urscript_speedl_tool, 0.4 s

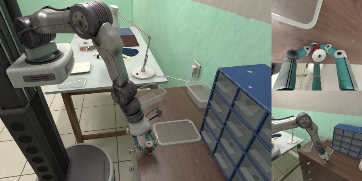R 39 517 393, 36 91 -21, -6 -21 -98, 16, tips 0 -14 123, 12 7 123, -13 7 123. Camera 543, -1 56 83, 100 2 0

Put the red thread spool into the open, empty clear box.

speedl(in_tool([0.029, 0.017, -0.067, 0.00, 0.00, 0.00]), a=5)
rq_move(254)
set_thumb([0.000, 0.006, -0.002])
set_index([-0.008, -0.002, -0.001])
set_middle([0.009, -0.007, -0.005])
